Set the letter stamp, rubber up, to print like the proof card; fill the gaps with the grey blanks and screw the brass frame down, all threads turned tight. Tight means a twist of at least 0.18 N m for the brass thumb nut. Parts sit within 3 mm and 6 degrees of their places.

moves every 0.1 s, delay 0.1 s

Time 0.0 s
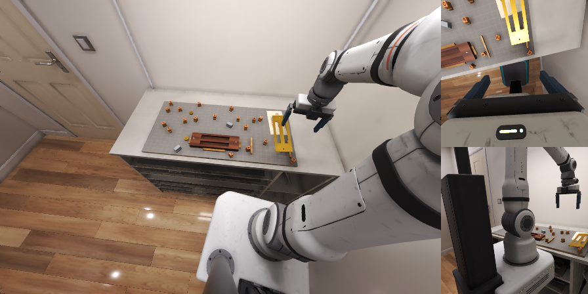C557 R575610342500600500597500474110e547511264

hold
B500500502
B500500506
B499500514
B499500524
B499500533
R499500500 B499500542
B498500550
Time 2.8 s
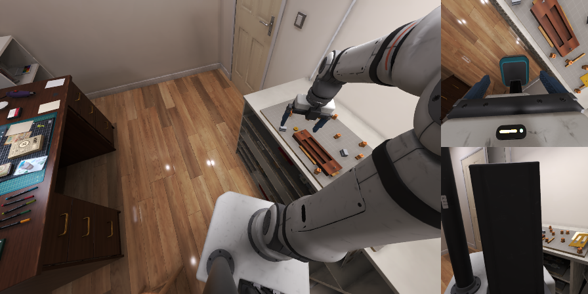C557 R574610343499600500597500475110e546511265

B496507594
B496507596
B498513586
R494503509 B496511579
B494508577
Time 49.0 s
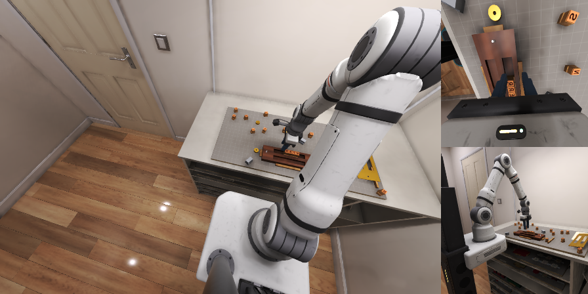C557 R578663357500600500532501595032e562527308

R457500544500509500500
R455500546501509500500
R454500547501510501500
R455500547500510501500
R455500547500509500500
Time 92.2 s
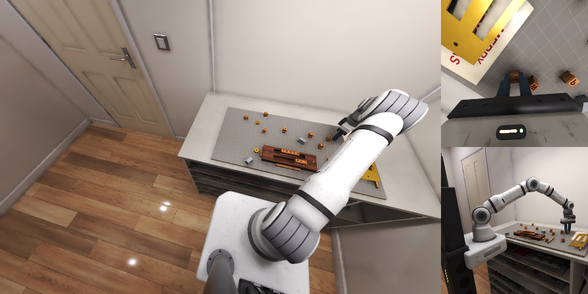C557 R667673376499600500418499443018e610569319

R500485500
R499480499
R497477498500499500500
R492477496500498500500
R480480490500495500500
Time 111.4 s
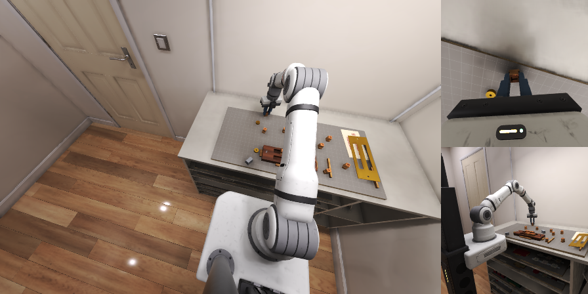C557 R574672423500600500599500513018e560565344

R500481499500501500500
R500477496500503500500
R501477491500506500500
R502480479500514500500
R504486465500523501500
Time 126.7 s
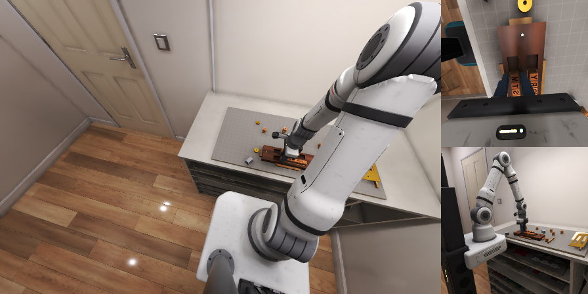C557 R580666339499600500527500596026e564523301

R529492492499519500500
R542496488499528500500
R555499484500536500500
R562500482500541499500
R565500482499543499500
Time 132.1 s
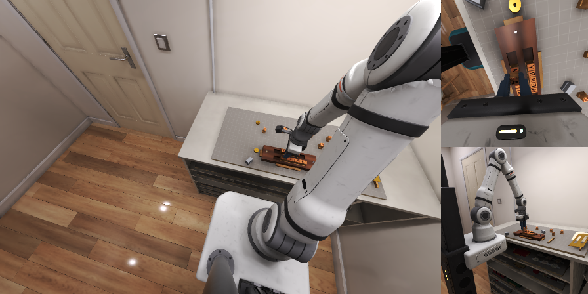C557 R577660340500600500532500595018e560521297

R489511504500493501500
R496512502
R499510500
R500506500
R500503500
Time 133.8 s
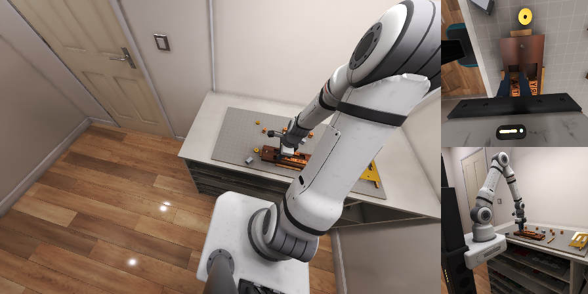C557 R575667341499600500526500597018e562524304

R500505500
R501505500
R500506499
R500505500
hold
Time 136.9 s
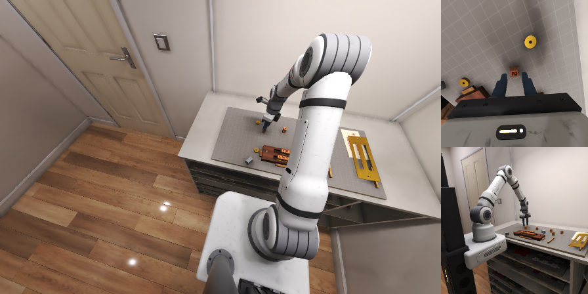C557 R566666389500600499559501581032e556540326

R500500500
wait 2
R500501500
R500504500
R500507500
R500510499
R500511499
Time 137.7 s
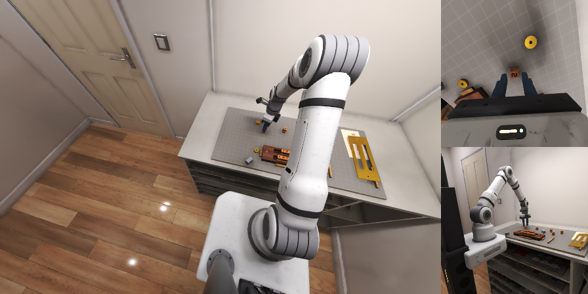C557 R566669389500600499559501581032e556542327

R500511499
R500508500
R500506500
hold
hold
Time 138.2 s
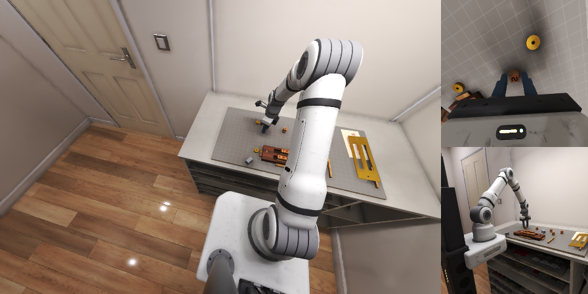C557 R566673389500600499559501581032e556544330

R500499500501500500468
hold
hold
hold
hold
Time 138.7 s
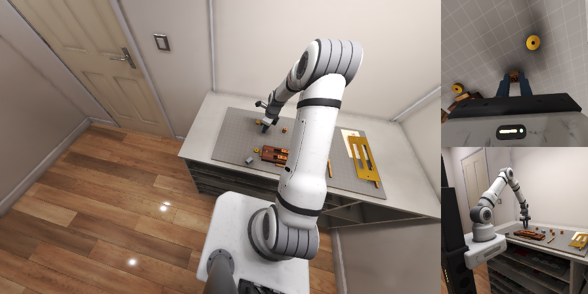C557 R566673389500600500559500581018e556544329

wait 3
R500497500
R500493500
R500486499
R500480499
R500476497500504500500
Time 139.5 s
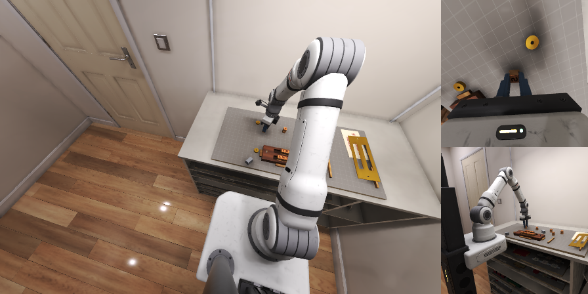C557 R566669389500600500559500581018e556541326

R500477494499509500500
R501481488499520500500
R502487482500531500500
R502493475500541500500
R502497472500548500500
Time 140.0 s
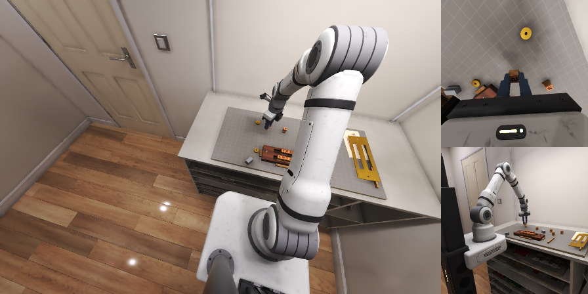C557 R566660383500600500583500555018e555533318

R503500470500552500500
R503500469500553500500
R503500468500553501500
R503500469500553501500
R503500469499553500500
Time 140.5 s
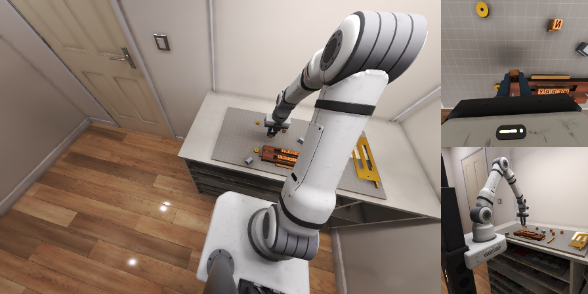C557 R568659367499600500594501465018e556527310

R502499469499553500500
R502500469500553500500
R503500469500553500500
R503500471500551500500
R502500473500547500500
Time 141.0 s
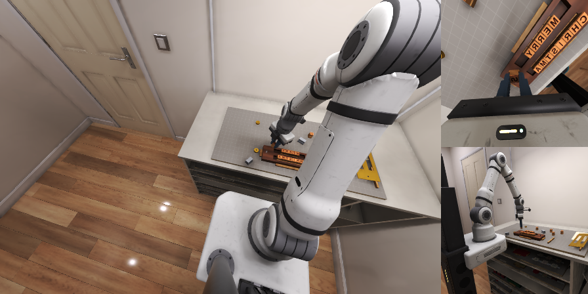C557 R569659351500600500525500403018e556522301

R501503478499537500500
R501506485499526500500
R501510492500514500500
R501512497500506500500
R500511499
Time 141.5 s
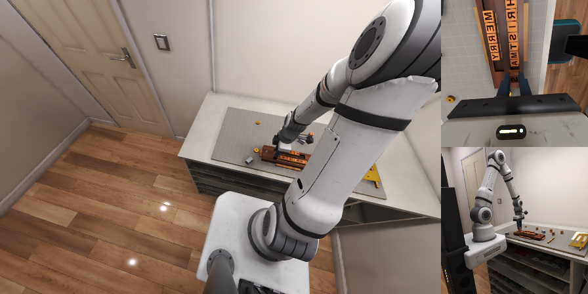C557 R570663342500600500475500403018e558522301

R500507500
R500504500
hold
R500501500
hold
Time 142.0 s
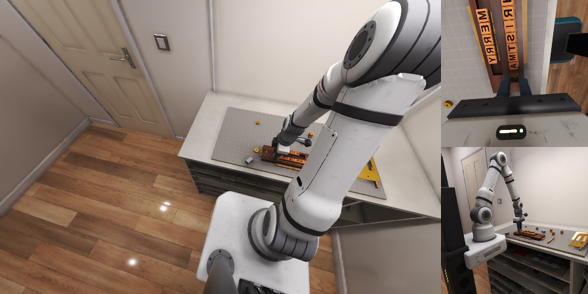C557 R570665342500600499475499403018e558523303

hold
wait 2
R501500500
R503502499
R503503499
R502503499
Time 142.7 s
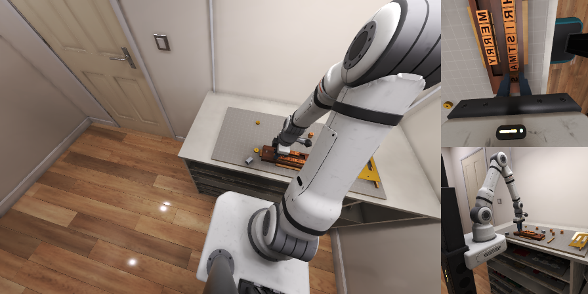C557 R571666342500600499475499403018e559524304

R501503500
R500504500
R500505500
R500505499
R500505499
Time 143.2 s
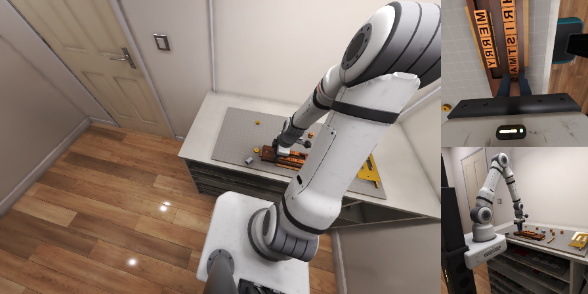C557 R571669342500600499475499403018e560525305

R500505500
R500504500
hold
hold
R500500500
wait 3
R500500500500500500510
R500500500500500500508
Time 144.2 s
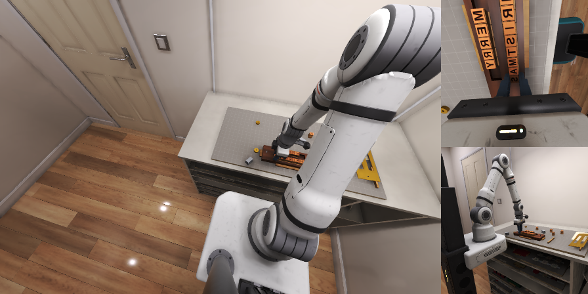C557 R571670342500600499475499403018e560526307

hold
hold
R500499500
R500497500
R500494500
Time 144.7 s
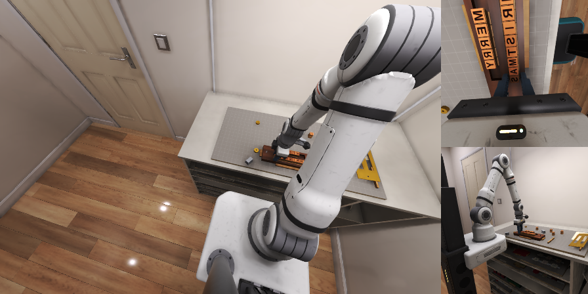C557 R571670342500600499475499403026e560526306

R500490500
R498487499501499500506
R493487499501495500500
R485489498500488500500
R473492498500478500500
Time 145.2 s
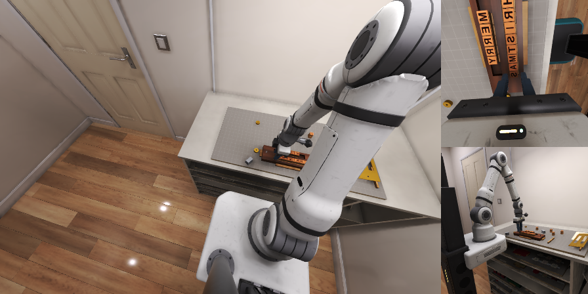C557 R569664341500600500480500402032e557522301

R461496497500469500500
R451499495500461500500
R449500495500459500500
R453502495500461500500
R461504496500468501500
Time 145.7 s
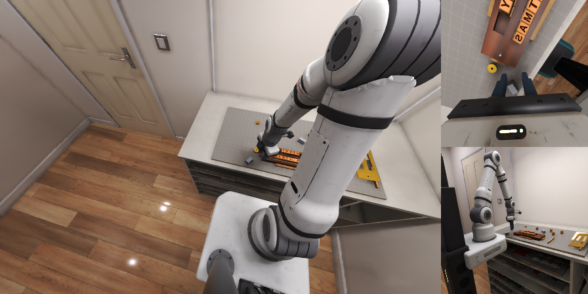C557 R547663339500600500540500409032e544520299

R474506498500479501500
R486507499500489501500
R494506499500495500500
R498504500
R500502500
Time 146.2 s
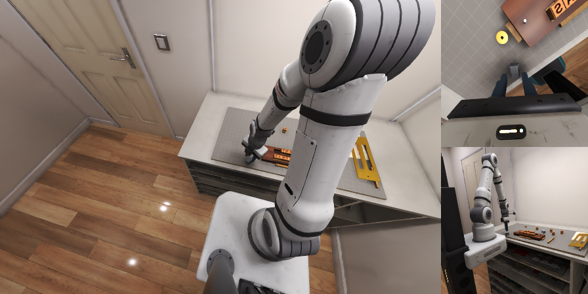C557 R537666338500600500565500424032e540522302

hold
hold
R500500500
hold
hold
R500497500500500500540
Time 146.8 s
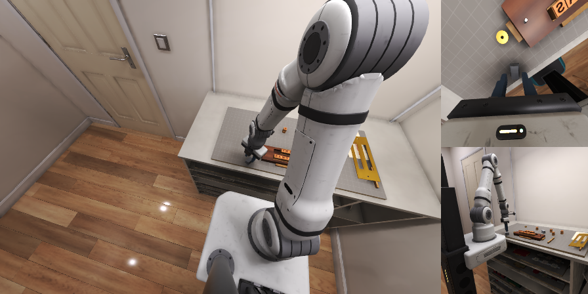C557 R537666339500600500564500424032e540522302

R500493500500500500540
R500486500500500500540
R500481500500500500540
R500479499
R500480500
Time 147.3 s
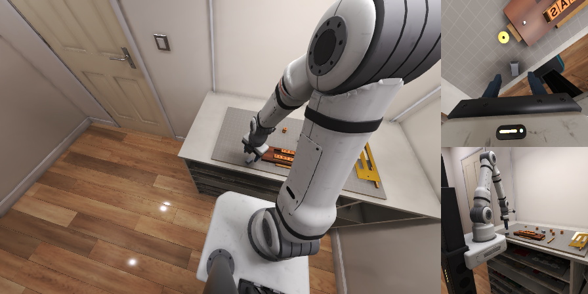C557 R537659338500600500564500424067e541518295

R500485500
R500490500
hold
hold
hold
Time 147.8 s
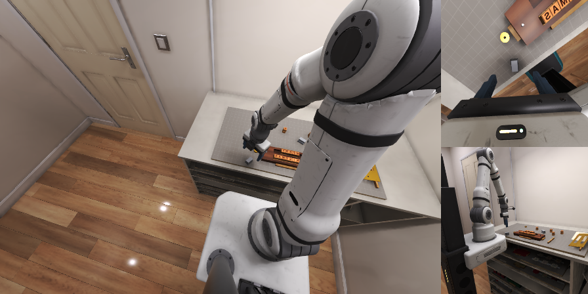C557 R537654338500600500565500424080e541516290

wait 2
R500503500500500500460
R500507500500500500460
R500513500499500500460
R500518500499500500460
R500520501500500500466
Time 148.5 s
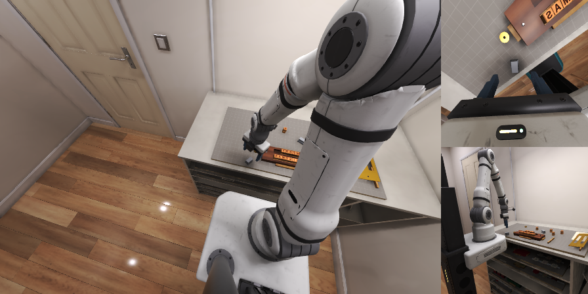C557 R537658339500600499565500424062e541519295

R500519500
R500514500
R500509500
R500505500
hold
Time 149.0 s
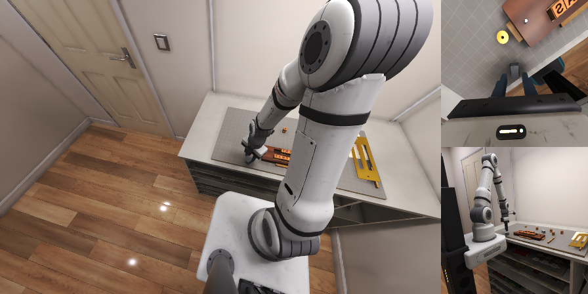C557 R537666339500600500565500424032e540522302

hold
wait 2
R500497500500500500540
R500493500500500500540
R500487500500500500540
R500481500500500500540
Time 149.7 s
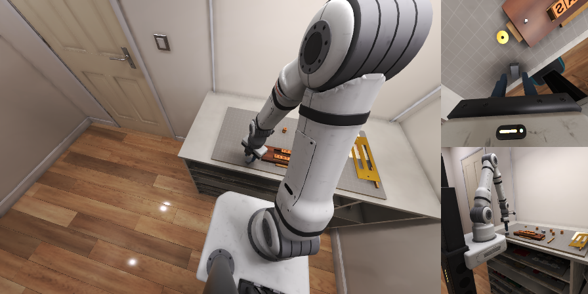C557 R537664339500600500565500424041e540521299

R500479499500500500534
R500479500
R500484500
R500490500
hold
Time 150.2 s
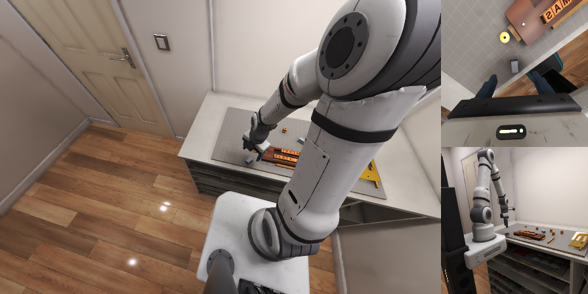C557 R537655339500600500565500424080e541517290

hold
hold
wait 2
R500503500500500500460
R500507500500500500460
R500513500500500500460
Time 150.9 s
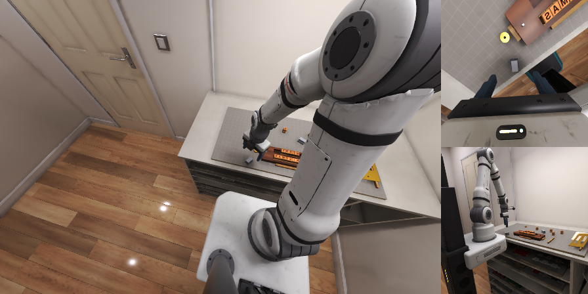C557 R537655339500600500565500424079e541517292

R500518500500500500460
R500520500500500500466
R500519500
R500514500
R500509500
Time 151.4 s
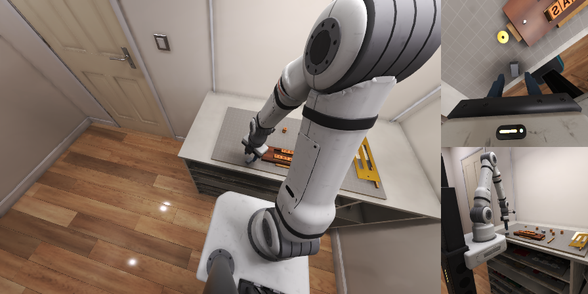C557 R537664339500600499565500424035e540521301

R500505500
hold
hold
R500500500
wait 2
R500502500
R500504500
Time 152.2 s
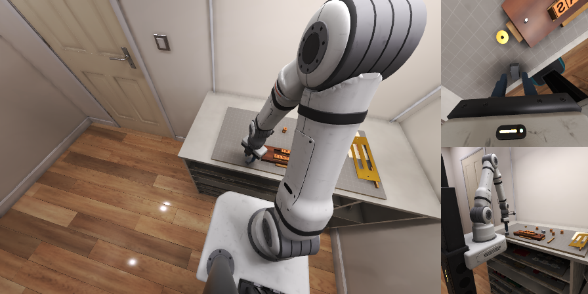C557 R537666339500600500565500424032e540522303

R501507500
R501510500500499500500
R501512499
R500512499
R500509500
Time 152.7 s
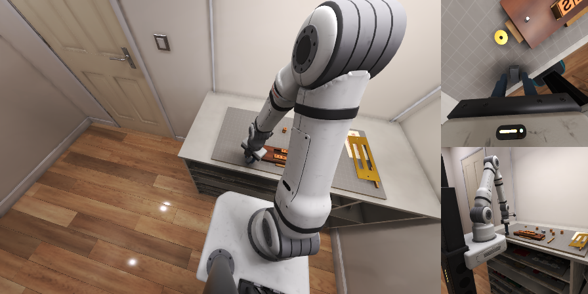C557 R537671338500600499565500424032e540525308

R500506500
hold
hold
R500500500500500501468
hold
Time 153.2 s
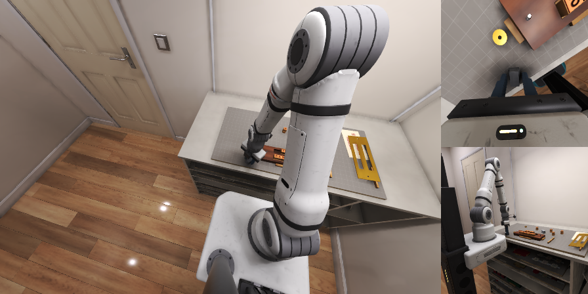C557 R537673339500600500565500424032e540526310

hold
hold
hold
hold
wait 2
R500496500
